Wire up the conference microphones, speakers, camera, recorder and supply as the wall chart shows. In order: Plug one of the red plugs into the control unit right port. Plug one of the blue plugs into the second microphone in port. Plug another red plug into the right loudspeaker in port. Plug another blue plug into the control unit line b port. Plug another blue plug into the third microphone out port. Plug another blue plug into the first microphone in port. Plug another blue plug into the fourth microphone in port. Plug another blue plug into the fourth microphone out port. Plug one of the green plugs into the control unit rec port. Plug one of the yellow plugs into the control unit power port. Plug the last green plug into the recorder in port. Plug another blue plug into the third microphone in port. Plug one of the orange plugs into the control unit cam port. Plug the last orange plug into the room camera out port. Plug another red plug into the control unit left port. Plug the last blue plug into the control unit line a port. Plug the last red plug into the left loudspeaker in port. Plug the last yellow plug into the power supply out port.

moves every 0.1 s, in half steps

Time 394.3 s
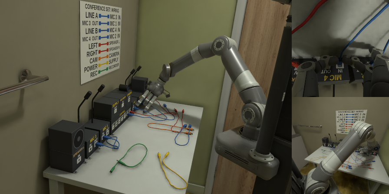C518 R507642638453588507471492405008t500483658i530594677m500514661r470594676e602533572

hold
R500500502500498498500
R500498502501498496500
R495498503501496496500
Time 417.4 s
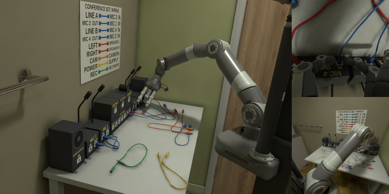C518 R507637638465594498476490403023t500475658i530625656m500521660r470624657e595537573

R532464501500518500500
R540468506502528498500
R547474511502538498500
R554480516502546498500
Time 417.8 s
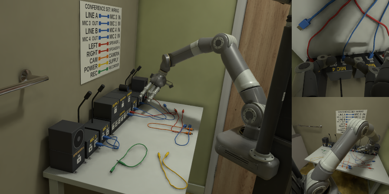C518 R516630640466594507457491410021t500477658i530625656m500521660r470624657e600528566

R559488523505554497500
R559492525505558497500
R555492524505560497500
R555494526503560496500
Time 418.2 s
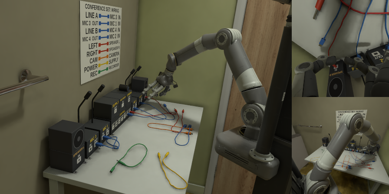C518 R530628645474594523422494437021t500477658i530625656m500521660r470624657e600522556

R549498525503556494500
R545502525503552494500
R536508519503542496500
R526512514501532496500e471510490
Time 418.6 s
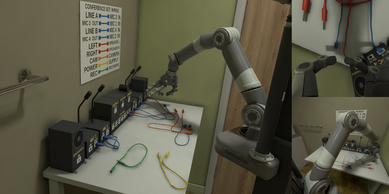C518 R540628651487594532404497472021t500477658i530625656m500521660r470624657e595522552

R517514511501520496500
R507512505500510498500
R506510503
R502506500500502500500
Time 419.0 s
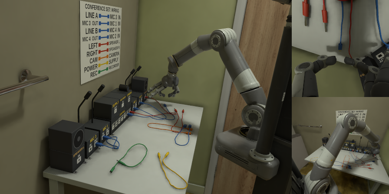C518 R543631653492594533402498482021t500477658i530625656m500521660r470624657e592523552

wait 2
R500500500
hold
R500502500
R500504500
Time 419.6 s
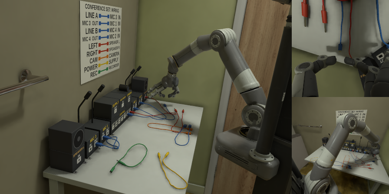C518 R542631652492594533402498483021t500477658i530625656m500521660r470624657e592524552

R500508498
R498516498502498498500
R498528498
R498538498500498500500
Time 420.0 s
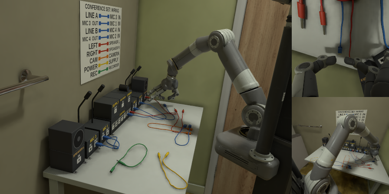C518 R542636652493594534402499482021t500477658i530625656m500521660r470624657e591524553

R498544498
R500544498
R498538498
R500532500i500499501
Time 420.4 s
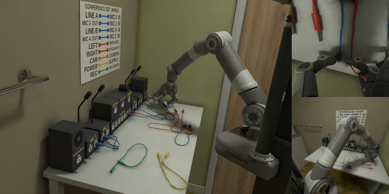C518 R542645652492594533402498482021t500477658i530628654m500521660r470624657e589527555

R500528500
R500522500i500495505
R500514498
R500506500502498498500i500498502
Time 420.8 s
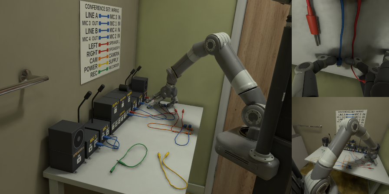C518 R542649652492594533402498481020t500477658i530626656m500521660r470624657e588529557

R500506500
hold
hold
Rt500504500i500498501m500495500
Ri500499501
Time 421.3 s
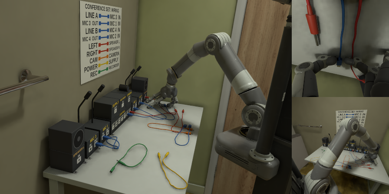C518 R542649652491594534402497481017t500479657i530626656m500519660r470624657e588529557

Rm500495500
Rt500503501m500495500
Rt500499500i500498502m500498499
Rt500502499i500495505m500494497r500496504
Rt500505497i500493506m500489494r500493506
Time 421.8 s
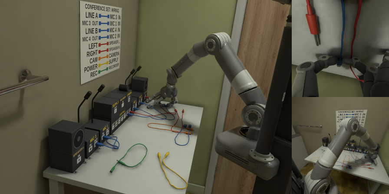C518 R542649652491594534402498481012t500481657i530626656m500516660r470624657e588529557

Rt500506497m500489494r500493506
Ri500493506r500492506
Rt500506497i500493506m500490495r500492506
Rr500492506
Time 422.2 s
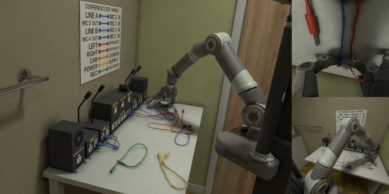C518 R542649652490594533402497481010t500481657i530625657m500514659r470615665e588529557

Rr500492505
Ri500493506r500492505
Rr500492505
Rr500492505
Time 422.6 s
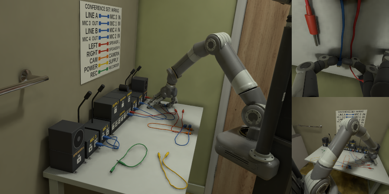C518 R541649652490594533402497481010t500481657i530624657m500514659r470606671e588529557

Rr500492504
hold
R502502500
R502498500r500497501
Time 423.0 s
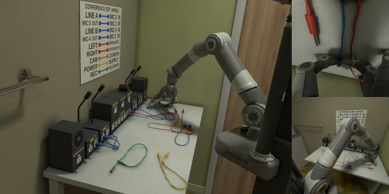C518 R542649652490594533402497481010t500481657i530624657m500514659r470598675e588529557

R502492500
R504484501500496498500i500493506r500497501
R502476500499488504500i500492506
R502470500498480512500t500505498i500492506m500491496
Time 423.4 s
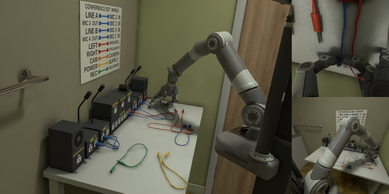C518 R542646652488594533403496477010t500481657i530617663m500514659r470595676e591527557

R500466500495474518500t500506497i500492506m500490495
R500468500496476516500i500492505
R500478500496484512500i500492505m500489495
R498488500497492506500i500492505
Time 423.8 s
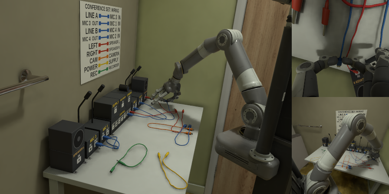C518 R541639651473592527409485461010t500481657i530607670m500514660r470594676e603523560

Rt500506498i500492505m500491496
R500500500t500504499i500492504m500494497
Rt500503499i500497502m500495498r500502499
Rr500503499
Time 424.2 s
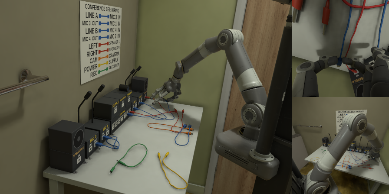C518 R541639651473593526409484461010t500481658i530599675m500514660r470594676e604523561

R500500500500498502500t500505498i500500499m500492496r500504498
R498500500500496500500t500506497i500501499m500490495r500502499
R492500499500490500500i500500499r500499500
R481498495500480500500t500507497i500496501m500490494r500498501
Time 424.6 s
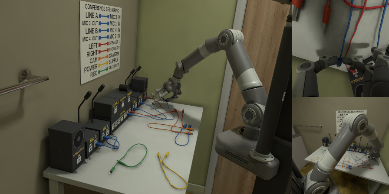C518 R540639651471592525411484457010t500481658i530600674m500514660r470597675e605524562

R472498496500468500500i500495502
R462496494502456500500t500508496m500488493
R453498491502444500500t500509496m500485492r500499501
R445496490502436500500t500510495m500483491
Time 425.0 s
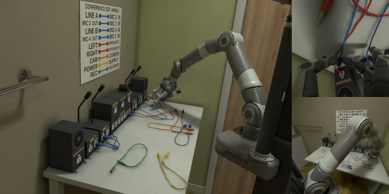C518 R532638649465592515430485430009t500482658i530595676m500514660r470596676e607528568

R441498491502436500500t500511494m500482489
R442502493504442501500t500512493m500480487e484542538
R446508496506454501500t500513493m500479487
R450512497506466499500
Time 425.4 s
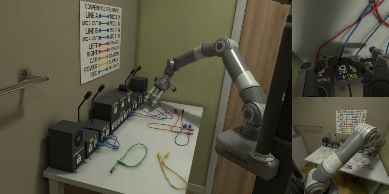C518 R519639648462592502467488406009t500482658i530595676m500514660r470595676e605537577

R462514500506478499500i500499501
R471514504508490499500
R483510504t500512494m500480488r500499500
R490506502504500501500t500508496i500498501m500485492r500498501
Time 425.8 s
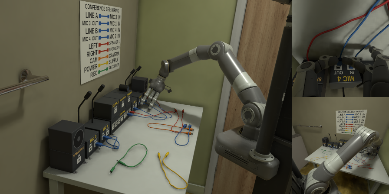C518 R513642648463593502477493403009t500482658i530595677m500514661r470595676e600541579

Rt500506497m500489494
R498500500i500499500r500499500
hold
Ri500501499r500501499
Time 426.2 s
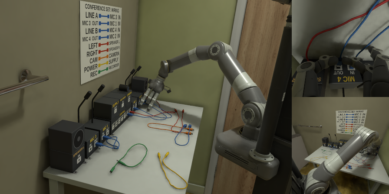C518 R512642648462593503477494403009t500482658i530593677m500514661r470593677e600541579

hold
hold
R500498502500502498500
R500496502502502498500
R496496501504502499500
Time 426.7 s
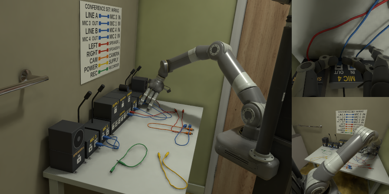C518 R512642649463593504476495403009t500482658i530594676m500514661r470594676e599541578

R493496503504504499500
R491498503
R492498501
R496500501
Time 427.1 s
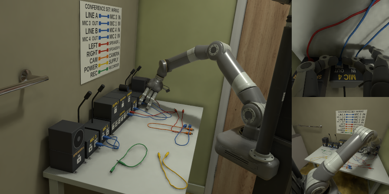C518 R510641649464593506474496403009t500482658i530594676m500514661r470594676e598541577

R498500502
hold
hold
R498500500500498500500t500508496i500501500m500486492r500501500
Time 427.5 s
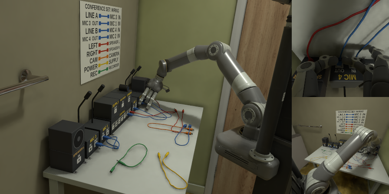C518 R510641649464593506474496403009t500482658i530594676m500514661r470594676e598541577

R494500501t500510495m500482490
R487500504500494500500t500513493m500479487
R481500503500492500500t500515491m500476484
R479500505500494500500t500516491m500473482
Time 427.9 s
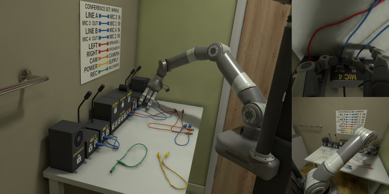C518 R510641650464593505478496403009t500482657i530595676m500515660r470595676e597543579

R477500503t500518489m500471480
R478500501t500520488i500499500m500468477
R476500498500498502500
hold
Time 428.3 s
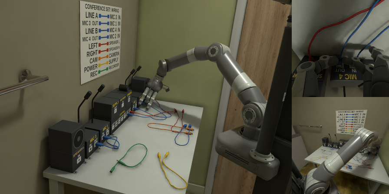C518 R510641650463593505478496402009t500483657i530594676m500515660r470595676e597543579

hold
hold
hold
hold
R476502500
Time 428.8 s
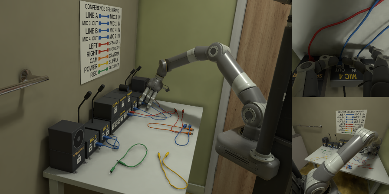C518 R510641650463593505478496402009t500483657i530594676m500515660r470595676e597543579

R478502501t500511494m500480489
R482502499t500501500m500497500
R488500500t500498500m500501500
R496502499500500498500t500497500m500502500
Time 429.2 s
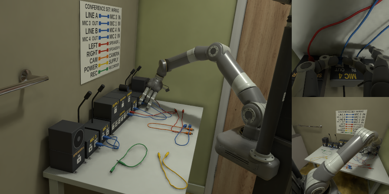C518 R509640650463593505479496402011t500482658i530594676m500516661r470595676e598543579

R509506497496500497500
R513504496492500499500t500499500i500509496m500503500r500508496
R509506495490500499500i500519490r500517491
R501506494492498497500i500520489m500501500r500517490
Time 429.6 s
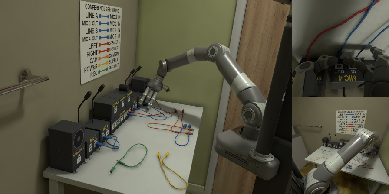C518 R510642649464593500479492403015t500480657i530602673m500518661r470602673e598544580

R501504496i500518488r500516490
R500502498498500500500i500513490r500514489
R498500498i500510492r500512491
Rr500508493
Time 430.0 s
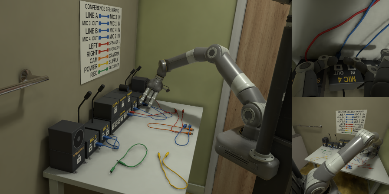C518 R510642649465594498479490403015t500480657i530621660m500518661r470620661e597545581

hold
R502500500i500501499
R504500499r500504496
R509496497r500505496
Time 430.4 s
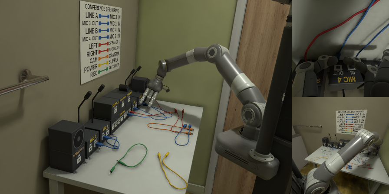C518 R511642649465594498479490403015t500480657i530624657m500518661r470620661e597545581

R515494494500504498500
R524496487503512496500r500504496
R527502480507524495500r500501499
R528508476507530495500
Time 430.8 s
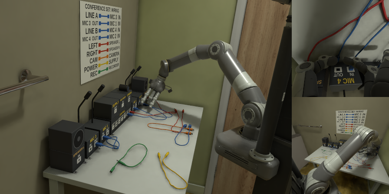C518 R515642646467594504469493405015t500480657i530624657m500518661r470624657e599538576

R523516479507528493500
R516522486505522493500
R507524491503512496500
R503522496
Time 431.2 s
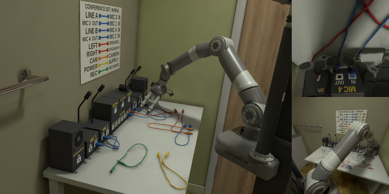C518 R519646643472595513454498411015t500480657i530624657m500518660r470625657e597534570

R502518500
R500512500
R500506500
Rm500500499
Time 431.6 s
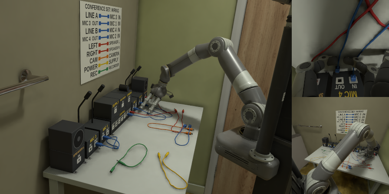C518 R519649643472595512454498411015t500480657i530625656m500518660r470624657e597535571

R500504498
Rt500500501
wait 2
Rt500504501m500496501
hold
Rt500504500m500496500
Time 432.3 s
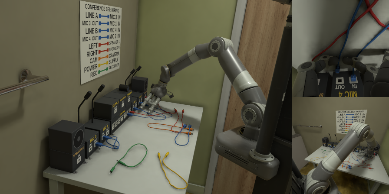C518 R519649643472595512454498411008t500483658i530625656m500515660r470624657e597535571

Rt500504500m500495500
Rm500495500
Rt500503500m500495500
Rt500503500m500495500
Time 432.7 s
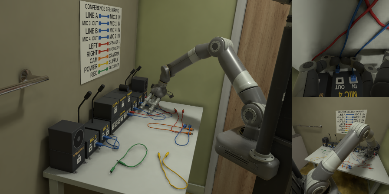C518 R519649643472595512454497411000t500487658i530625656m500510660r470624657e597535571

Rt500504500m500495500
Rm500495500
Rt500504500m500494499
Rt500502498m500495497
Rt500508495i500494505m500486491r500496503
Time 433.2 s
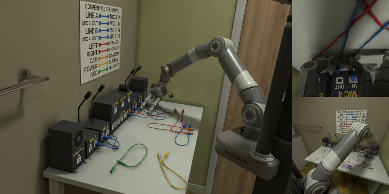C518 R519649643472595512454498411000t500488658i530625656m500508661r470624657e597534571

Rt500513492i500493506m500478485r500493506
Rt500515491i500493506m500476483r500493506
Rt500514491i500493506r500492506
R500504502502500498500i500493506r500492506
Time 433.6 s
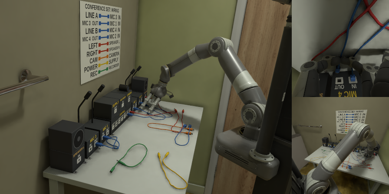C518 R519649642472595512454497411000t500489658i530624658m500508661r470617663e597535571

Rr500492506
Ri500493506r500492505
Rr500492505
Rr500492505
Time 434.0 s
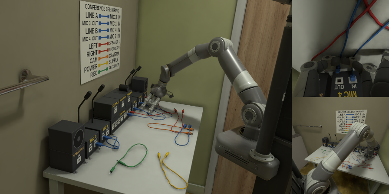C518 R519649642472595511454497411000t500489658i530623658m500508661r470607670e597535571

Ri500493506r500492504
R500502502
R502498502r500496502
R504492501502498500500i500492507m500476483r500495502
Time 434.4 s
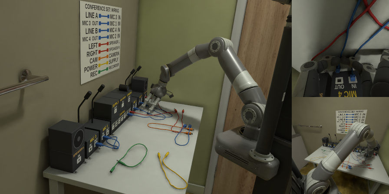C518 R519649642472595511454497411000t500489658i530622659m500508661r470599674e597535571

R510490498498496502500i500491507r500495502
R517490492491492505500i500491507
R526492490489488506500i500491507m500477484
R532498487491488505500
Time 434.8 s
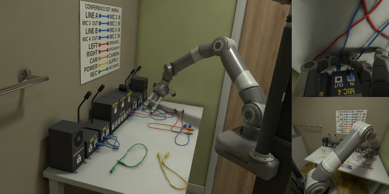C518 R523647641469595504459491409000t500489658i530610669m500508661r470595676e603534573

R535502483496490501500t500512492m500479485
R531506484502492500500t500511493m500481487r500499501
R524506489504494499500t500508495i500498501m500485491r500497501
R515504494t500506496m500487492r500498501
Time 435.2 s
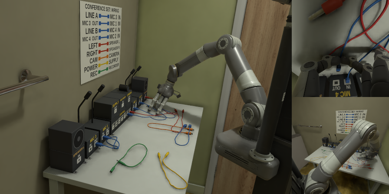C518 R529647638468595503465491407000t500489658i530608670m500508661r470594677e608531572

R507504497t500508495i500498501m500485491r500499500
R504504499502500498500t500509494i500497502m500483489r500502499
Rt500511493i500496502m500481487
Rt500512492m500479485
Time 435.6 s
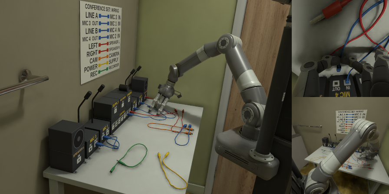C518 R530647637468595503464491407000t500489658i530608670m500508661r470594676e608530572

Rt500514491m500477484
Rt500512492i500498501m500479485r500503499
Rt500504496i500505497m500491492r500513494
Rt500493499i500506496m500506497r500521488
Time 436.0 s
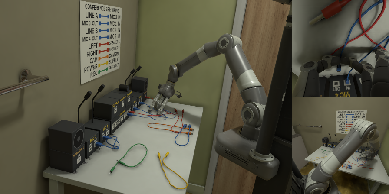C518 R530647637468595503464491407000t500489658i530608670m500508661r470598675e608531572

Rt500489500i500513490m500513499r500526483
Rt500488501i500513489m500514500r500520485
Ri500513489m500510502
Rt500496501i500507494m500504501r500505496
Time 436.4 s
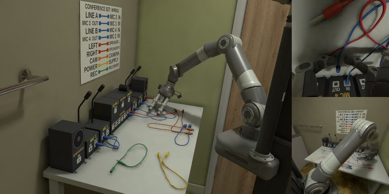C518 R531648637469595503465492407019t500478658i530622659m500520660r470623658e608530572

Rt500499500i500503498
hold
Rm500499500
Ri500499501
